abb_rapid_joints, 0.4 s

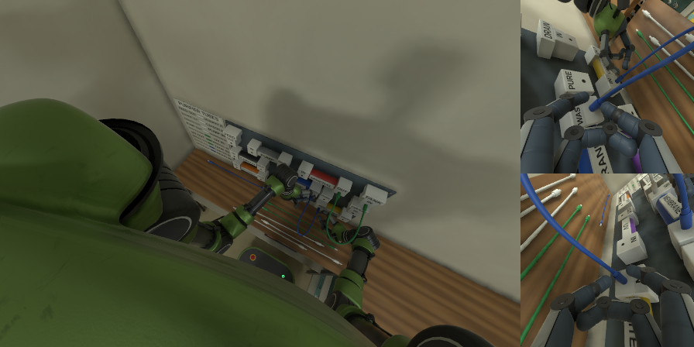R joints 13 -2 75 31 -85 -68, 463 -122 886, 39 83 -40, 54 14 83, 0, tips 0 -2 143, 12 34 147, -12 -21 98. L joints -19 -3 106 13 -102 -27, 466 -10 1010, 38 -64 -67, -54 43 -72, 0, tips 0 0 142, 12 -33 146, -12 21 98. Torso joints 806. Base. Camera 92 31 1795, 43 24 -87, 49 -87 0
T_ROB_R: MoveAbsJ [12.8,-2.1,75.0,31.2,-84.9,-67.8], vmax, fine, tool0;
T_ROB_R: g_MoveTo 0.0;
T_ROB_R: Set_thumb [0.0,-2.4,142.7];
T_ROB_R: Set_index [11.5,34.4,146.7];
T_ROB_R: Set_middle [-11.5,-21.3,98.0];
T_ROB_L: MoveAbsJ [-19.2,-3.4,106.3,13.1,-101.6,-27.2], vmax, fine, tool0;
T_ROB_L: g_MoveTo 0.0;
T_ROB_L: Set_thumb [0.0,-0.4,141.7];
T_ROB_L: Set_index [11.5,-33.2,146.4];
T_ROB_L: Set_middle [-11.5,20.8,98.1];
Set_torso [806.2];
Set_base [0.0,0.0,0.0];

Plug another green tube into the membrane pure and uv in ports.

T_ROB_R: MoveAbsJ [15.9,-11.3,84.5,27.9,-83.2,-60.7], vmax, fine, tool0;
T_ROB_R: Set_thumb [0.0,-1.7,142.3];
T_ROB_R: Set_index [11.5,34.3,146.8];
T_ROB_R: Set_middle [-11.5,-21.8,97.6];
T_ROB_L: MoveAbsJ [-21.7,-11.9,114.3,10.2,-100.9,-15.9], vmax, fine, tool0;
T_ROB_L: Set_thumb [0.0,-0.4,140.7];
T_ROB_L: Set_index [11.5,-33.2,146.5];
T_ROB_L: Set_middle [-11.5,21.6,97.7];
Set_base [0.1,0.0,0.0];
